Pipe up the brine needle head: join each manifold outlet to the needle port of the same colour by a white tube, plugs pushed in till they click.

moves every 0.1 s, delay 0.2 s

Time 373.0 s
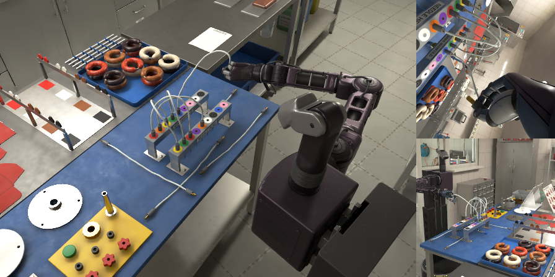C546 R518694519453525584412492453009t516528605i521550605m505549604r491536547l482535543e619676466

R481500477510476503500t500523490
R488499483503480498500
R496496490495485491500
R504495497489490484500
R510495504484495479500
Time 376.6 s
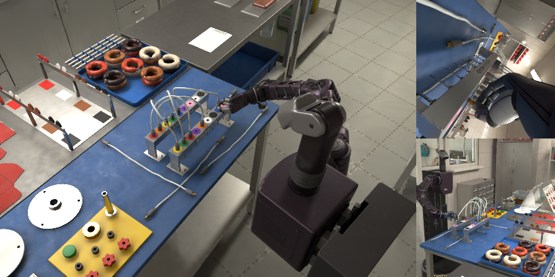C546 R512736521415528545454504411009t513528604i521550605m505550604r491536547l482535543e592686476

Rt502523490m499489495
R500501499t504532483i497486494m499485492
R500503499t504534481i496485493m499484491
R500506500t504535481i496483493m498482491
R499508500
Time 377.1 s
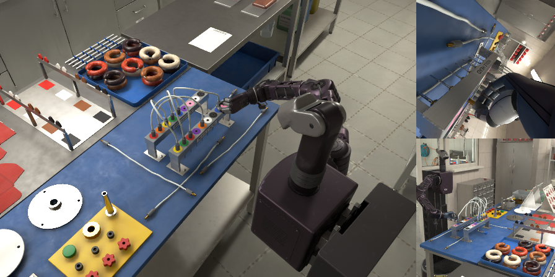C546 R512736521415528545454504411009t514528604i521550605m507550604r491536547l482535543e592687476

R499508500i498482492m500483491
R499509500
R499507500
Rt506535480i502480491
hold
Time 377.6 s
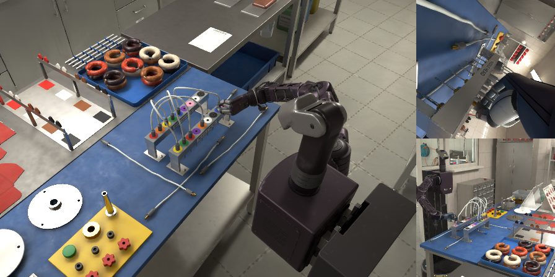C546 R512739521415528545454504411009t511528604i514549605m505549605r491536547l482535543e590688475

Ri501481492m499483491
R499505502i498484493
hold
Rt508535481i499483492
Ri495486494
